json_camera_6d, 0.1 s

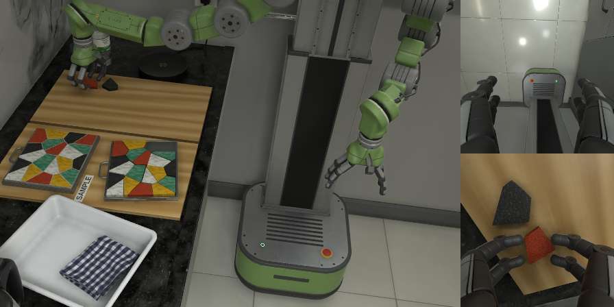R -471 -234 1667, -7 75 66, -44 57 -69, 39, tips 18 -28 131, 18 28 130, -18 28 130, -18 -28 130. L 347 82 1384, -7 75 66, -99 -12 4, 126, tips 18 74 147, 18 -74 147, -18 -74 147, -18 74 147. Base. Camera 978, 7 -75 -66
{"right": {"position": [-0.471, -0.234, 1.667], "rotation": [0.895, 0.337, -0.291, -0.440, 0.570, -0.694], "gripper": 0.039, "thumb": [0.018, -0.028, 0.131], "index": [0.018, 0.028, 0.130], "middle": [-0.018, 0.028, 0.130], "ring": [-0.018, -0.028, 0.130]}, "left": {"position": [0.347, 0.082, 1.384], "rotation": [-0.108, 0.653, -0.749, -0.992, -0.121, 0.037], "gripper": 0.126, "thumb": [0.018, 0.074, 0.147], "index": [0.018, -0.074, 0.147], "middle": [-0.018, -0.074, 0.147], "ring": [-0.018, 0.074, 0.147]}, "base": [0.000, 0.000, 0.000]}

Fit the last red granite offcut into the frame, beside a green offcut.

{"right": {"position": [-0.472, -0.233, 1.667], "rotation": [0.896, 0.338, -0.289, -0.439, 0.570, -0.694], "gripper": 0.028, "thumb": [0.018, -0.021, 0.131], "index": [0.018, 0.023, 0.130], "middle": [-0.018, 0.023, 0.130], "ring": [-0.018, -0.023, 0.130]}, "left": {"position": [0.347, 0.082, 1.384], "rotation": [-0.108, 0.654, -0.749, -0.992, -0.120, 0.038], "gripper": 0.126, "thumb": [0.018, 0.074, 0.147], "index": [0.018, -0.074, 0.147], "middle": [-0.018, -0.074, 0.147], "ring": [-0.018, 0.074, 0.147]}, "base": [0.000, 0.000, 0.000]}
